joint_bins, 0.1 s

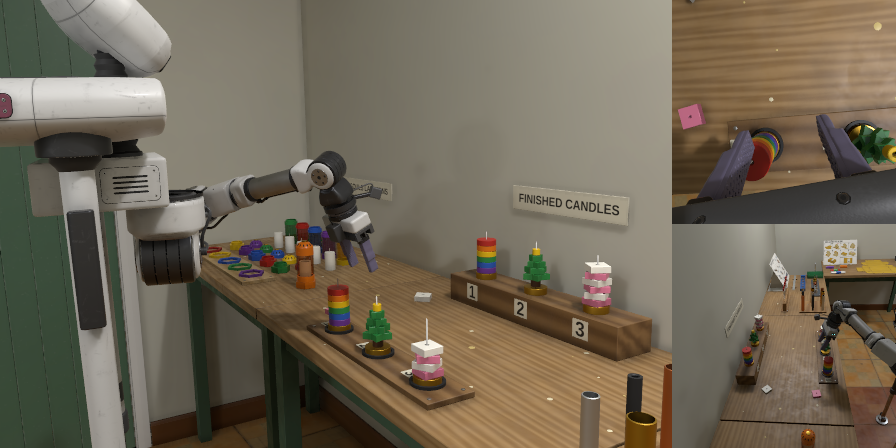R joints -81 93 70 131 94 94 -64, 651 115 172, 36 9 -93, 26 -97 0, 60. Torso joints 578. Base. Camera 161 -1128 483, 32 93 -17, 94 -33 -3

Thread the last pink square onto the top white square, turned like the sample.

119 123 134 124 134 124 139 140 128 128 128 128
